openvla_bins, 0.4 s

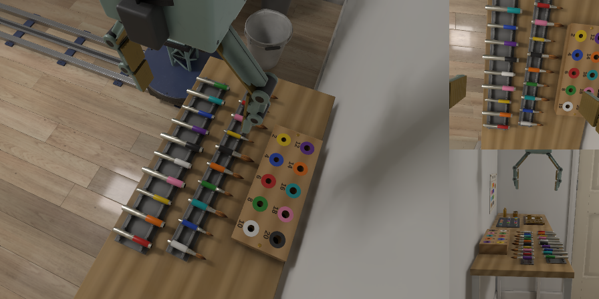R -46 -74 414, 0 40 91, 91 38 -17, 167. Camera 1427, -1 -39 -92

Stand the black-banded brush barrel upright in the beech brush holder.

117 125 146 115 143 180 143
